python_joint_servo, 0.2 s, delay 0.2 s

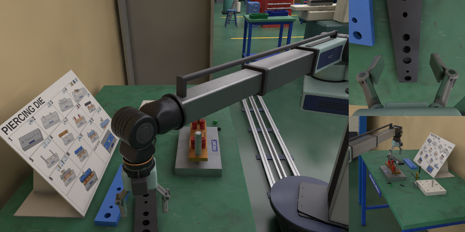R joints -67 92 290 292 0 -92 127, 455 959 58, 0 0 -100, -86 -50 0, 84. Torso joints 614. Base. Camera 175 1352 556, 39 -80 -46, -91 -42 -4
arm.servo_j([-1.171, 1.611, 0.290, 0.292, 0.001, -1.611, 2.215])
arm.gripper.move(0.084)
torso.move(0.614)
base.move(0.000, 0.000, 0.000)

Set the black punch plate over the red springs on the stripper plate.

arm.servo_j([-1.170, 1.603, 0.290, 0.292, 0.001, -1.604, 2.215])
arm.gripper.move(0.070)
